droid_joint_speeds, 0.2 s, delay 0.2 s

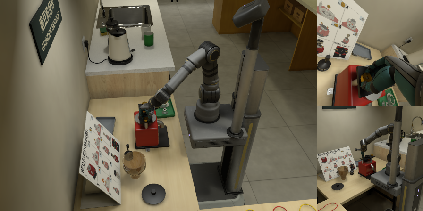R joints 90 0 116 128 -48 49 101, 414 70 216, 0 0 -100, 73 -68 0, 20, tips 12 21 104, 20 55 105, 5 54 105. Torso joints 506. Base. Camera 433 1270 1252, -6 -78 -62, -100 8 -1

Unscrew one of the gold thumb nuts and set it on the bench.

[-0.41, 1.53, -0.78, -0.07, 0.11, -0.21, -3.01, 0.93, 0.000, 0.000, 0.000, 0.000, 0.000, 0.000, 0.000, 0.000, 0.000, -0.001, 0.000, 0.000, 0.00]
